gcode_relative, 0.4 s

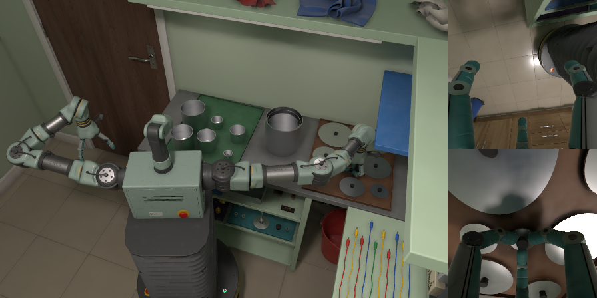R 237 -796 14, 0 0 -100, -82 58 0, 20, tips 0 -17 132, 16 9 133, -16 9 133. L 294 368 143, 0 0 -100, 0 -100 0, 142, tips 0 82 147, 71 -41 147, -71 -41 147. Base. Camera -839 -258 1351, 68 3 -74, 0 -100 -3

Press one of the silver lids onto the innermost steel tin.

T1 G91 G1 X0.0 Y0.0 Z0.0 A0.0 B0.0 C0.0 S1.1
T1 M100 (thumb) 0.0 1.2 0.1
T1 M100 (index) -3.8 -2.5 -1.5
T1 M100 (middle) 4.3 -2.2 -1.5
T2 G91 G1 X0.0 Y0.4 Z-0.1
